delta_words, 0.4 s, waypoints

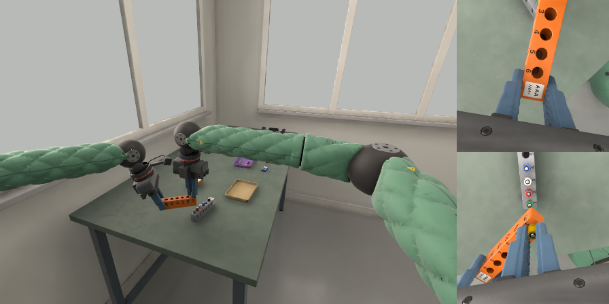R -124 410 628, 0 100 0, 92 0 -38, 9. L -227 443 606, 33 94 8, 22 0 -97, 23. Camera 541, 0 38 92, 100 0 0

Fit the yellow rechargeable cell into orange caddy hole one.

R down 4 cw 1 close 9 L right 0 tipaway 0 close 23
